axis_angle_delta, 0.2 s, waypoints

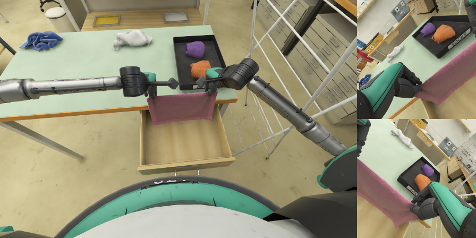R 473 -172 903, 5 1 -100, 99 12 5, 3, tips 17 34 125, 22 52 126, 1 51 126, -13 47 122, -27 49 109. L 474 53 903, 5 -1 -100, -99 11 -5, 0, tips 16 -39 125, 22 -51 126, 3 -49 126, -13 -47 121, -27 -49 110. Base. Head -6 57. Camera 89 -7 1367, 50 -5 -87, -10 -99 0

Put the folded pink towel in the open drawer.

right position: 0.7 0.0 -1.7; rotation: -0.09 -1.00 0.00 0.7; gripper: 0.0; thumb: 0.4 4.1 -2.2; index: -0.3 -2.6 -1.3; middle: 0.4 -1.4 -0.8; ring: 0.0 0.1 0.0; little: 0.0 0.0 0.0
left position: 0.8 0.0 -1.4; rotation: -0.11 -0.99 -0.03 0.9; thumb: 0.5 -4.2 -2.4; index: -0.4 2.5 -1.3; middle: 0.2 1.2 -0.7; ring: 0.0 0.0 0.0; little: 0.0 0.0 0.0
base: 0.0 0.0 0.0
